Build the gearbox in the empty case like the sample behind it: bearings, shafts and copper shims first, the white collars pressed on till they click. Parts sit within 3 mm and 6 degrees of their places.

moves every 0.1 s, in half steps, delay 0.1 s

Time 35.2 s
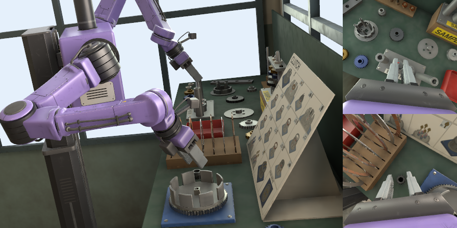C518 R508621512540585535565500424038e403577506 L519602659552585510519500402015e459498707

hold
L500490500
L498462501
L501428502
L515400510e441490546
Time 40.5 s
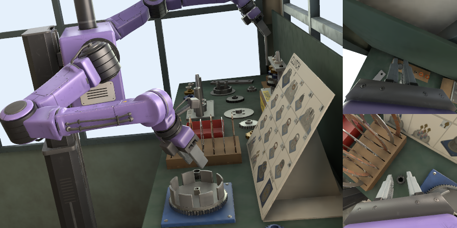C518 R508621512540585535565500424038e403577506 L596574716553585507513500401014e482529714

L389496403500528500500
L388510397500528500500
L387514395498530501500
L388514397499530503500
L388514397499530503500
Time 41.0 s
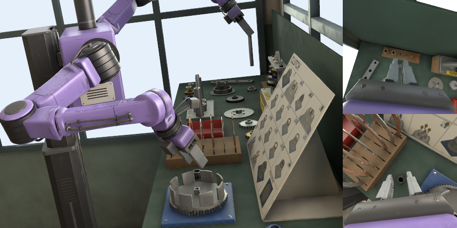C518 R508621512540585535565500424038e403577506 L575571698554584497494501400014e466516725

L388514397499530503500
L387514395498530501500
L385514396498528501500
L386512398500528500500e461484509
L386512398500530500500e467482503
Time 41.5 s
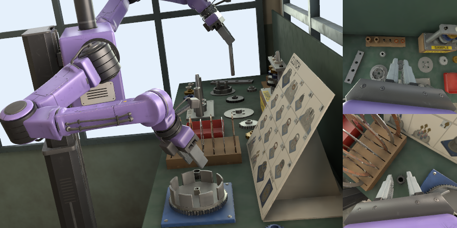C518 R508621512540585535565500424038e403577506 L553574677552585486474500403014e455513731

L386512398500530500500
L386514398498530501500
L389518398498528501500
L391526402498528501500
L409538417501526502500
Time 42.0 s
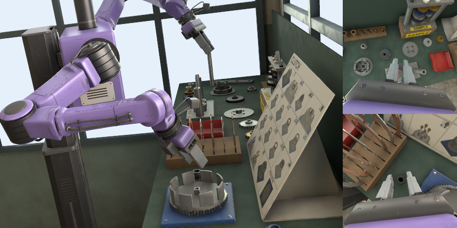C518 R508621512540585535565500424038e403577506 L530576657548584476456500410014e450510731

L436554443501520502500
L466552469501514502500
L486536488498508501500
hold
hold
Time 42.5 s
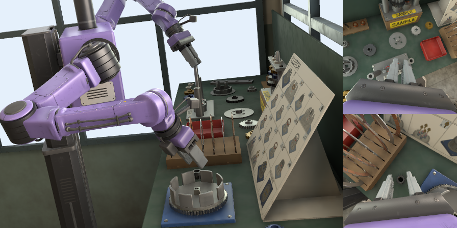C518 R508621512540585535565500424038e403577506 L518585645544585471444500417014e452509729

L498500501
hold
hold
L501506502
L503512501
